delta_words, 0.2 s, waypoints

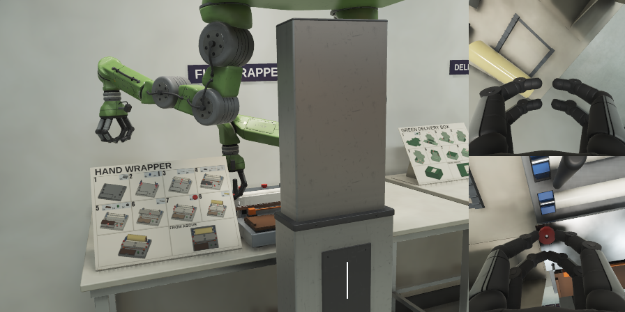R -20 349 1327, 1 100 1, 99 -1 14, 19, tips 19 -18 146, 18 18 147, -18 5 142, -18 -5 142. L -425 150 1367, 0 100 0, -60 0 -80, 14, tips 18 15 131, 18 -15 131, -18 -15 130, -18 15 131. Base. Camera 462, -1 15 99, 100 4 0

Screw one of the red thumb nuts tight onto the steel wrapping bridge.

R left 9 away 1 cw 27 close 15t500522490i500467484m500482489r500518489 L right 0t500500500i500500500m500500500r500500500 B500500500
